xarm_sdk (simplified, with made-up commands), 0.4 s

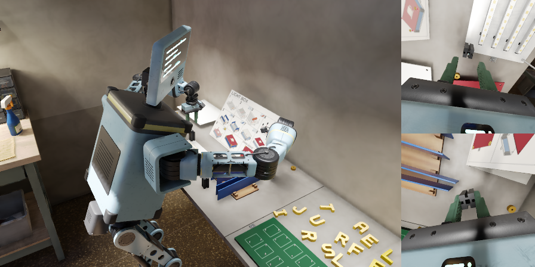R 590 -212 968, -8 19 -98, 87 48 2, 26. L 440 283 990, 0 0 -100, -100 0 0, 41. Base. Camera -341 -1061 1842, 46 73 -51, 85 -53 1
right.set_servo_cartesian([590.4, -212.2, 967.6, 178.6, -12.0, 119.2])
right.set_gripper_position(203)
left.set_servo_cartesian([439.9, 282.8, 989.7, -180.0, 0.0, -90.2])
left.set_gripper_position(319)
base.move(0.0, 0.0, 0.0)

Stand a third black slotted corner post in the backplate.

right.set_servo_cartesian([524.3, -229.6, 1012.6, 178.7, -4.5, 133.7])
right.set_gripper_position(4)
left.set_servo_cartesian([439.8, 282.8, 989.8, -179.9, 0.0, -90.2])
